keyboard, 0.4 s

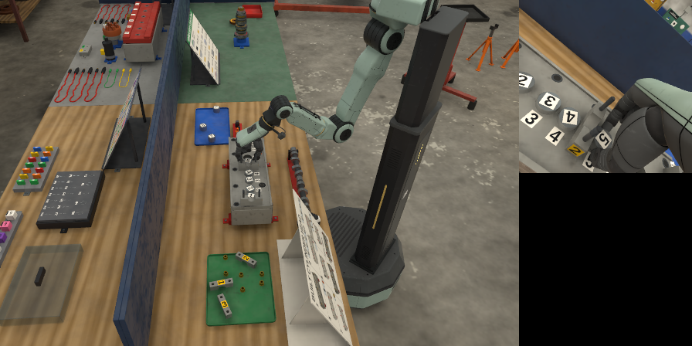R -25 1102 1292, -1 100 1, -99 -1 -13, 16, tips 20 32 148, 20 80 150, 8 54 76, -14 52 67. Base. Camera 1247, 1 67 74, 100 -2 0

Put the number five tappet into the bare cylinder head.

> q1 z2 thumb -1 -16 4 index -2 15 4
